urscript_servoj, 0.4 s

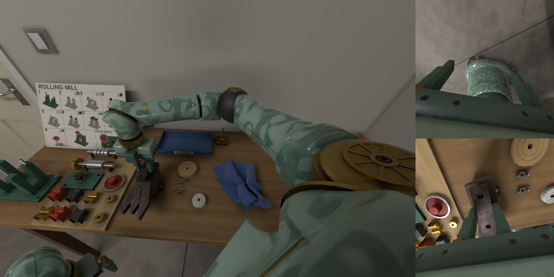R joints 85 32 -84 91 -135 109 -106, 514 -151 940, 0 0 -100, -77 -64 0, 29. L joints 13 -5 -16 105 56 -147 75, 391 128 779, 0 0 -100, 0 -100 0, 110. Torso joints 331. Base. Head -46 42. Camera 127 -60 1374, 52 -53 -67, -72 -70 0
servoj([1.4855, 0.5578, -1.4676, 1.5907, -2.3617, 1.9011, -1.8489]) # right
rq_move(187) # right
servoj([0.2252, -0.0954, -0.2855, 1.8378, 0.9712, -2.5696, 1.3076]) # left
rq_move(0) # left
set_torso([0.331])
set_base([0.000, 0.000, 0.0000])
set_head([-0.8010, 0.7307])

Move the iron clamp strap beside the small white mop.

servoj([1.4757, 0.6524, -1.4445, 1.8428, -2.3858, 1.9640, -1.7293]) # right
rq_move(255) # right
servoj([0.2252, -0.0986, -0.2830, 1.8406, 0.9725, -2.5760, 1.3090]) # left
set_torso([0.330])
set_base([0.000, 0.000, 0.0002])
